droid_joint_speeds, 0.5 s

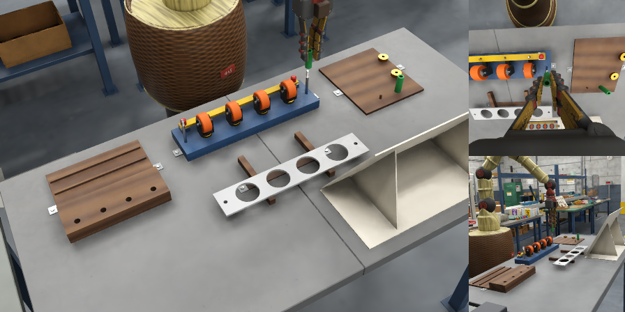R joints -3 0 34 102 0 45 18, 510 27 169, -1 0 -100, 25 97 0, 16. Torso joints 255. Camera 1237 -832 992, -53 43 -73, 67 74 -5

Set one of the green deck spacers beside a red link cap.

[0.00, 0.00, 0.01, 0.01, 0.00, -0.02, 0.00, 0.94, 0.000]
